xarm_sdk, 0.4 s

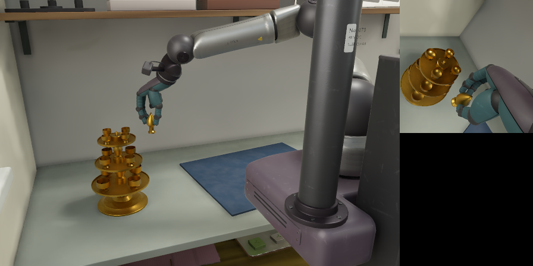R 541 277 269, 0 0 -100, 83 56 0, 20, tips 15 27 124, 24 62 125, 6 63 126, -10 43 56, -22 41 51. Base. Camera -417 456 569, 89 -31 -34, -33 -94 -1
arm.set_servo_cartesian([540.8, 277.5, 268.6, -179.8, 0.1, 124.2])
arm.set_gripper_position(180)
arm.move_thumb(15.2, 27.3, 124.1)
arm.move_index(24.1, 62.2, 125.2)
arm.move_middle(6.3, 63.1, 125.5)
arm.move_ring(-10.0, 43.2, 56.0)
arm.move_little(-21.7, 41.5, 51.0)
base.move(0.0, 0.0, 0.0)

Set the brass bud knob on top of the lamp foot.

arm.set_servo_cartesian([557.6, 374.0, 295.7, -180.0, -0.1, 140.9])
arm.set_gripper_position(52)
arm.move_thumb(15.5, 38.6, 121.2)
arm.move_index(23.1, 57.3, 124.1)
arm.move_middle(6.1, 56.9, 123.3)
arm.move_ring(-10.2, 43.1, 55.6)
arm.move_little(-20.9, 40.7, 51.5)
base.move(-0.2, 0.1, 0.0)
